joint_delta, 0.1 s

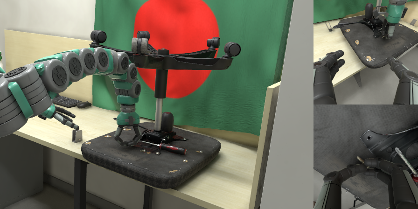R joints 38 22 -19 7 11 28 43, 765 -354 77, -1 -7 -100, 70 -71 4, 0, tips 0 -7 128, 12 5 130, -12 2 130. L joints -25 12 14 30 -38 -9 84, 699 -128 155, 61 -61 -50, -71 -71 0, 101, tips 0 60 146, 12 -58 147, -12 -58 147. Camera -406 -931 591, 90 36 -25, 39 -92 7

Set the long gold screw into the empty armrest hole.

R502500498500502500491501t500505497i500494497m500499499 L498500500500502500500501t500500500i500500500m500500500
